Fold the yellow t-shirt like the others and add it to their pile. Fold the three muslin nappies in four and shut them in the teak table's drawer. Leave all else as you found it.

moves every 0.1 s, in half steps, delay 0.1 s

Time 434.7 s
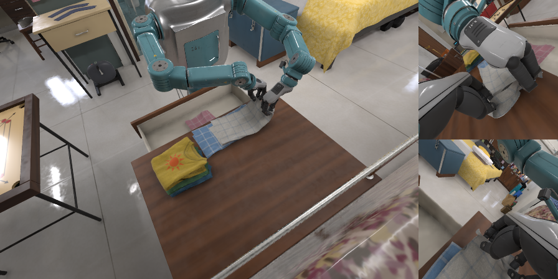C554 R534663416500600500585500552000t517543622i522558625m505556625e444608399 L546663396500600500585500552000t516457622i521443624m505445624e569616476

R484472489 L482472488
R482472488 L481472489
R479470488 L481470489e495478487
R479468488 L479468488
R477464487 L477464487
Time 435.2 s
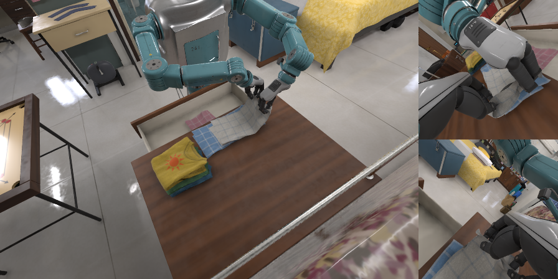C554 R530656413500600500585500552000t517543622i522558625m505556625e440605397 L542656393500600500586500552000t516457622i521443624m505445624e567612474

R476464486 L476464486
R474462485 L477462484
R474460485 L474460485
R474458485e473474493 L471458485
R471458485 L471458485
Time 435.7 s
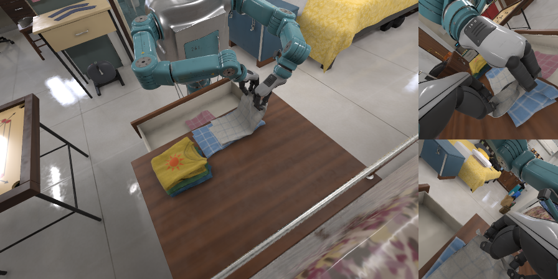C554 R524646410500600500585500552000t517543622i522558625m505556625e433600395 L536646390500600500586500552000t516457622i521443624m505445624e563606470

R470456484 L470456484
R468454483 L468454483
R464452482 L464450482
R458448483 L459448482
R453446484 L453446484e463458479
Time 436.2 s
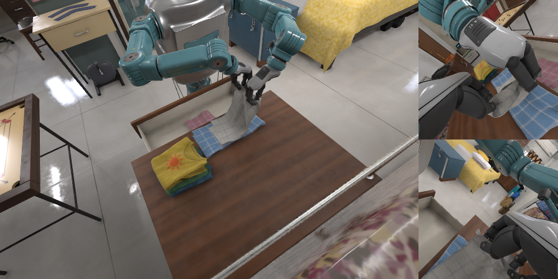C554 R515634405500600500585500552000t517543622i522558625m505556625e425594394 L527634386500600500586500552000t516457622i521443624m505445624e556599465

R451446486 L451446486e463450484
R451446490 L449446489e463448487
R451446493 L450446492e464450489
R455448498 L455448498e472460495
R461450504 L462452506
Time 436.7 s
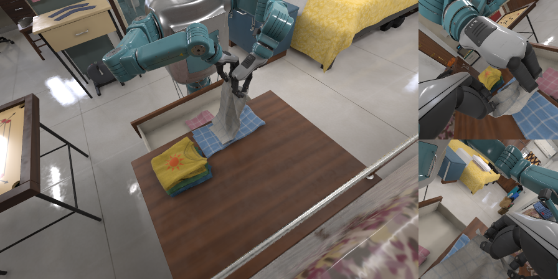C554 R502620403500600500585500552000t517543622i522558625m505556625e414589394 L514620383500600500586500552000t516457622i521443624m505445624e546587461

R469456517 L469454517
R476458527 L476458527
R480460542e484474506 L482458544
R482460558e485470507 L482460558
R484466569e488474506 L484466569
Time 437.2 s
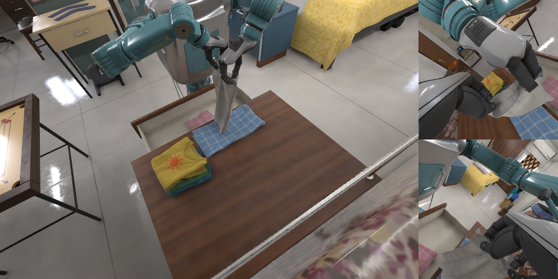C554 R494608408500600500585500552000t517543622i522558625m505556625e408583395 L507608388500600500585500552000t516457622i521443624m505445624e549580463

R486474573 L487474571e556480539
R491484569 L491486569
R496492570 L496494570
R504500571 L503500573
R512502574 L511502576
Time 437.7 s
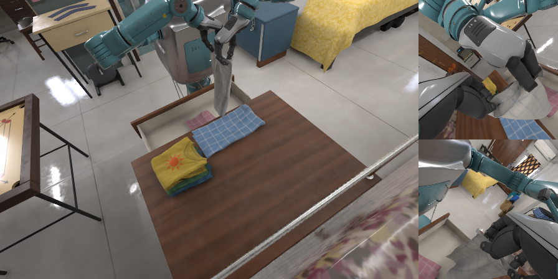C554 R492602427500600500586500552000t517543622i522558625m505556625e407577396 L504602407500600499585500552000t516457622i521443624m505445624e564577473

R517502577 L517502577
R520504577 L521504575
R522506571e542472510 L522504571
R523506565e543470512 L523506565
R525504556 L523506555e531500546
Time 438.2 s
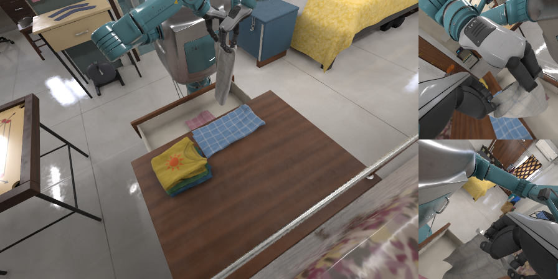C554 R497603446500600500585500552000t517543622i522558625m505556625e416571398 L509603426500600499585501552000t516457622i521443624m505445624e577579485

R524506546 L525506544
R522510535 L522508535
R521516526 L522516528
R521524522 L521526522
R520532521 L520532521
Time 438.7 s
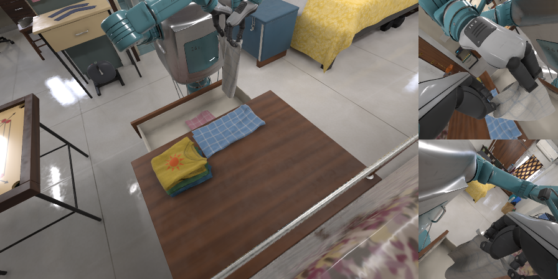C554 R503606457500600500586500552000t517543622i522558625m505556625e426567400 L515605438500600499585501552000t516457622i521443624m505445624e585581496

R518538520 L516538519
R516544516 L516544516
R514548515 L514548515
R514548512 L515550513
R514548512e520510502 L514550512
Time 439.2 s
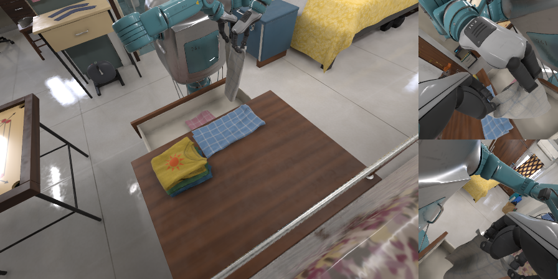C554 R508616462500600500585500552000t517543622i522558625m505556625e434569400 L520616442500600500585500552000t516457622i521443624m505445624e589588502

R512550511 L510550510e510520521
R509548508 L509548508
R507546507 L509544508
R508544506 L508544506
R508540506 L508540503
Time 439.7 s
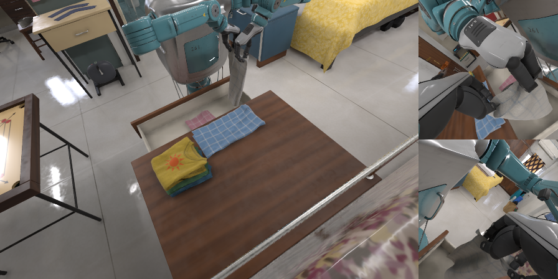C554 R510629465500600500585500552000t517543622i522558625m505556625e439573401 L522629445500600500586500552000t516457622i521443624m505445624e592594507

R505522503 L505524503
R500508500
hold
R500500500
hold
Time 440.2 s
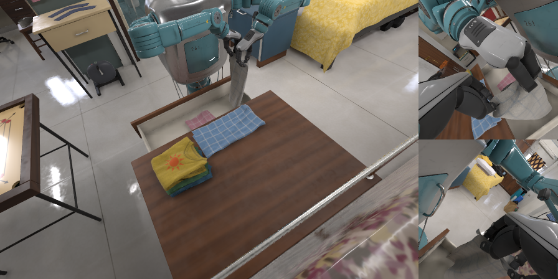C554 R512634465500600500585500552000t517543622i522558625m505556625e441576400 L524634446500600500586500552000t516457622i521443624m505445624e592597509

hold
hold
hold
hold
hold
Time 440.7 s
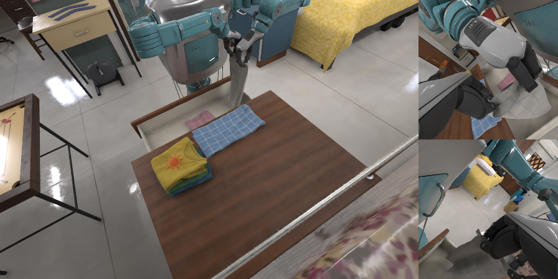C554 R512634465500600500585500552000t517543622i522558625m505556625e441576400 L524634445500600500586500552000t516457622i521443624m505445624e592597509

R503504502 L502506501
R507510505502500501500 L505510503
R508516506503500502500 L511516505
R510518507505500503500 L513518506
R512520508505500503500 L513520506
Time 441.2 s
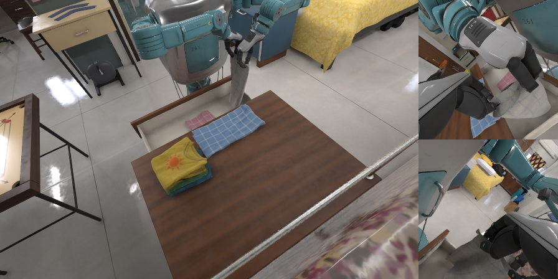C554 R513637466499600502585500552000t517543622i522558625m505556625e443577401 L525636446500600500585500552000t516457622i521443624m505445624e593598510

R512522508505500503500 L513520506
R512522508503500502500 L513522506
R513520506503500502500 L512520508
R511516505503500502500 L510516507
R507512505 L508512503
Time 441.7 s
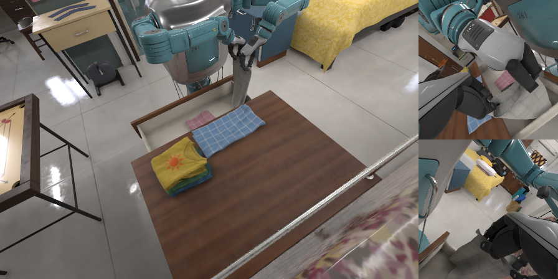C554 R516642468496600506585500552000t517543622i522558625m505556625e447582401 L528642448500600500586500552000t516457622i521443624m505445624e594601514

R503506502503500499500 L504508501
R502502501
hold
hold
hold
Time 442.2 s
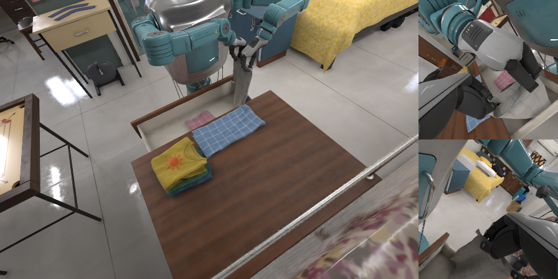C554 R517643469496600507585499552000t517543622i522558625m505556625e448583401 L529643448500600500586500552000t516457622i521443624m505445624e594602515

hold
hold
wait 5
R495508497 L495508497
R487514494 L490514493
R482516490502500501500 L485516490
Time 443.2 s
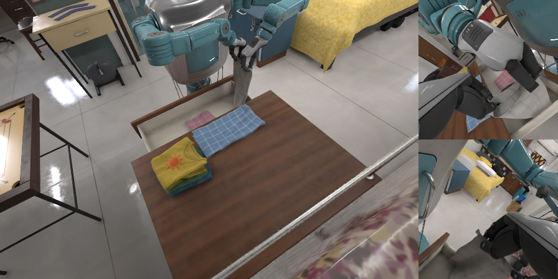C554 R517644469496600507585500552000t517543622i522558625m505556625e448584401 L529643448500600500586500552000t516457622i521443624m505445624e594602515

R484514489 L482514488
R480514486502500501500 L477512487e494498477
R476510486 L476510486
R473508483501500503500 L474508482
R469508481e467502487 L470508480
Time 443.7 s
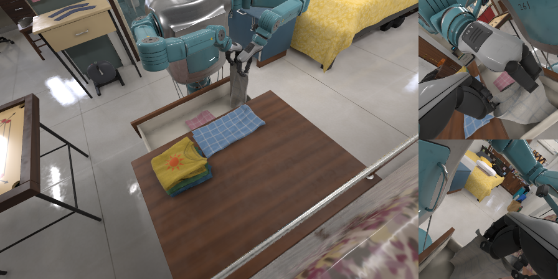C554 R511647465496600508585499552000t517543622i522558625m505556625e442586398 L524647445500600500586500552000t516457622i521443624m505445624e592602509

R467508477503500502500e460500487 L467508477
R464506478 L464506478
R464508478502500501500 L464506478
R463510477502500501500 L464510478
R462512474503500502500 L463514477
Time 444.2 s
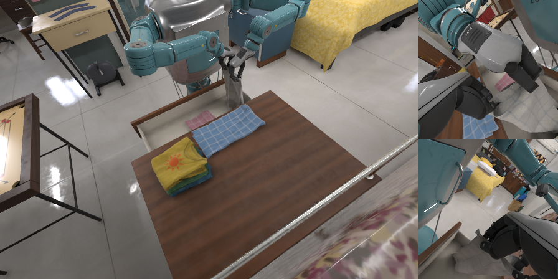C554 R502649460494599510585500552000t517543622i522558625m505556625e432587395 L515649440500600500586500552000t516457622i521443624m505445624e588604499

R462514474 L459514474
R461516476502500504500 L459516474
R461518476 L461518476
R463520477 L465520476e476504464
R464522478502500501500 L464520478
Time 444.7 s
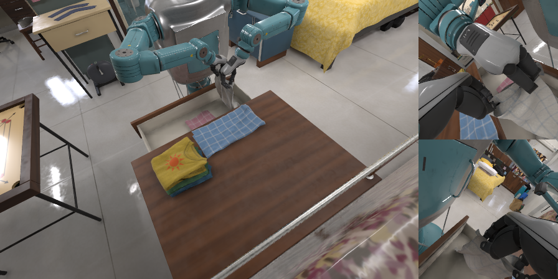C554 R492653454493599512585500552000t517543622i522558625m505556625e418591393 L504653433500600500586500552000t516457622i521443624m505445624e582606489

R467524477e456510501 L465522476
R466526479 L466526479
R468528480 L468528480
R468530480 L468530480
R469530478 L470530480
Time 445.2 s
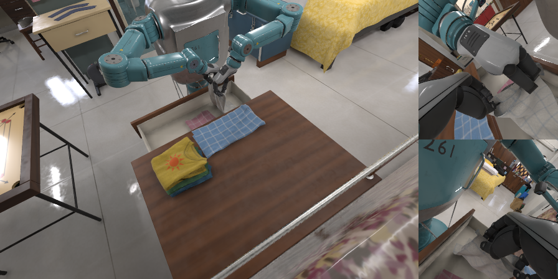C554 R483660448492599513586500552000t517543622i522558625m505556625e406595394 L495659428500600500586500552000t516457622i521443624m505445624e575609481

R469530481 L470530480
R471532482 L471532482
R474532482 L474532482
R475532483 L475532483
R477532484 L477532484
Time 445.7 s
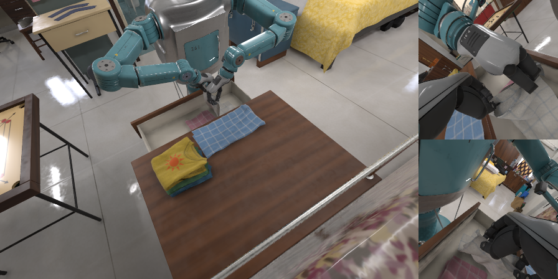C554 R475668443492599513585500552000t517543622i522558625m505556625e396600396 L487668423500600500585500552000t516457622i521443624m505445624e568614475

R477532487 L477532487
R479532488 L479532488
R482532488e487508505 L484530489
R484530489e488506504 L485530490
R487526491e488508504 L485528490
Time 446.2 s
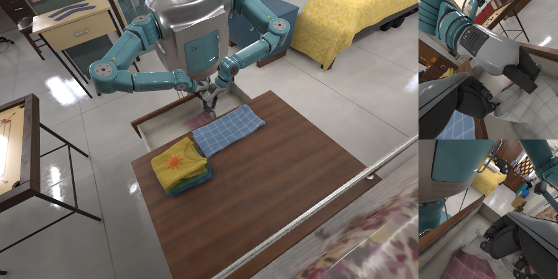C554 R469677440492599513585500552000t517543622i522558625m505556625e390603398 L482676419500600500586500552000t516457622i521443624m505445624e561620472

R486526493e492510504 L487526491
R488524492 L488524492
R490522493 L490522493
L495514497
R497506501
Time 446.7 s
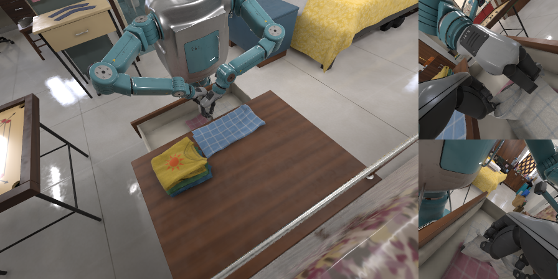C554 R466683438492599513585500552000t517543622i522558625m505556625e388605399 L478683417500600500586500552000t516457622i521443624m505445624e557624470

R500500500
R500500500
hold
hold
R505500503499500497500 L503500502502500497500
R510500507502500494500 L507500507503500495500
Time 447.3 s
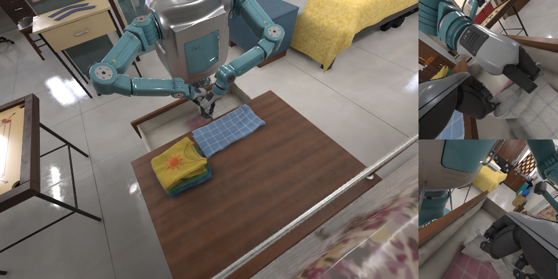C554 R466684438492599513586500552000t517543622i522558625m505556625e388606399 L478684417500600500585500552000t516457622i521443624m505445624e557624470

R510500510503500492500 L510500510505500493500e505484496
R512500511504500491500 L514500512505500493500
R515500513504500491500 L515500513506500492500
R517502514502500489500 L517502514506500492500
R519504515502500489500 L519504515507500490500
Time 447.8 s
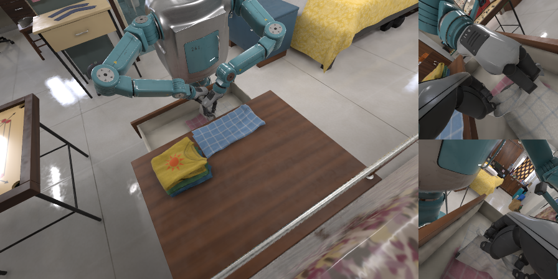C554 R469684440500599515585492552000t517543622i522558625m505556625e388608399 L482684420507600504585492552000t516457622i521443624m505445624e558621470

R519506518504500488500 L520506516507500490500
R524512519504502488500 L522512518507500490500
R524520521504502488500 L524520521507500490500
R526526523504500488500 L526528523507500490500
R526532523504500488500 L526534523507500490500
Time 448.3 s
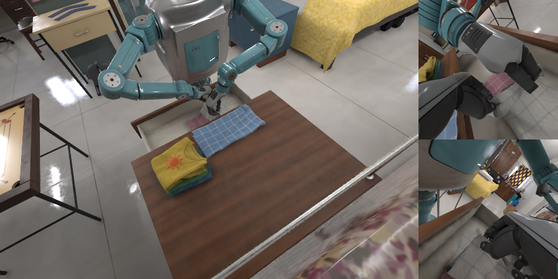C554 R476687446510598518584482551000t517543622i522558625m505556625e391613399 L488687425515598510584482551000t516457622i521443624m505445624e560620470

R527538524502502487500 L527536524505500489500
R529538525502502487500 L529538525505500489500
R530536528504502488500 L531536526507500490500
R534532528501502491500 L534534528505500493500
R536532532497502493500 L539532532502500497500e526504523
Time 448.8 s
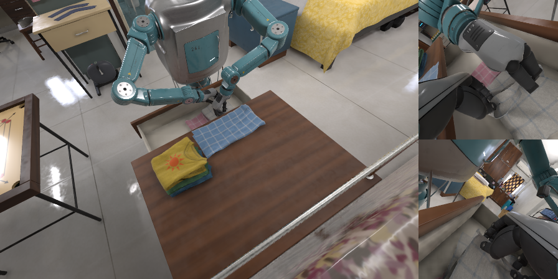C554 R484697452521596520582471549000t517543622i522558625m505556625e397624400 L496696432524596515582472550000t516457622i521443624m505445624e562622473

R538530533495502494500 L539530534
R534526531493502495500 L536526529
R529524525494502498500 L529524525
R519520518492500504500 L520520516495500507500
R512516511489500512500 L513518514490500515500
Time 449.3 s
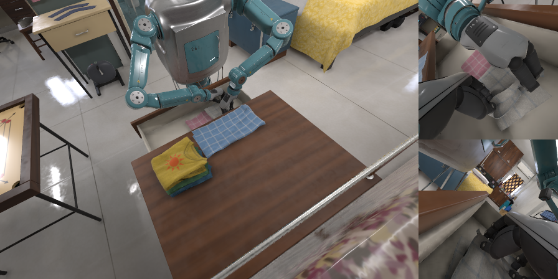C554 R493704459524596515582471550000t517543622i522558625m505556625e402640408 L505703439524596515582471550000t516457622i521443624m505445624e569624480

R509512508488502518500 L509514508489500519500
R507512507486500520500 L508512506488500521500
R505510506488500518500 L507510505488500518500
R505508503488500518500 L504508505489500516500
R502506504491500516500 L502506504490500515500
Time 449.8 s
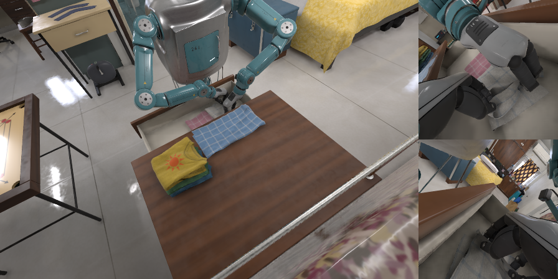C554 R494707461508600505585490552000t517543622i522558625m505556625e409646411 L507707441508600505585491552000t516457622i521443624m505445624e575628490

R503504502493500514500 L503506502493500514500
R502504501494500508500 L502506501494500508500
hold
hold
hold
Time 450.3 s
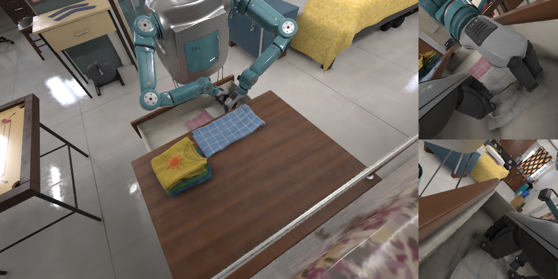C554 R495708461500600500586500552000t517543622i522558625m505556625e414646411 L507708441500600500585500552000t516457622i521443624m505445624e578630495

hold
R500502500501500498500 L500502500
R500504500502500497500 L500504500
R498506499502500497500 L500506500
R498506499502500497500 L500506500
hold
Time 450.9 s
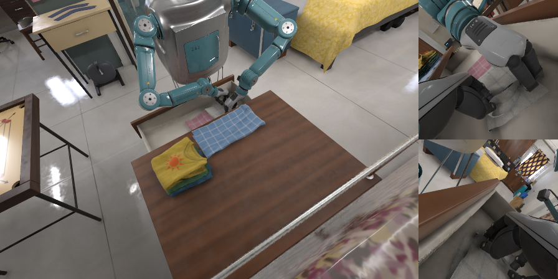C554 R495709461502600501585497552000t517543622i522558625m505556625e413647411 L507709441500600500585500552000t516457622i521443624m505445624e577631495

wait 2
Rt500516493i498486494 Lt500490496i499509497m500503499
Rt499506498i499492497m500497498 Lt500497499i500504499m499500500
Rt498495502i500499500m499502500 Lt499506501i500499500m500496501
Rt498490502i501502500m499504500 Lt499509502i500497501m500495501
Rt498490502i500503501m500504501 Lt499510502i500496501
R500502500t499491502 Lt499508501
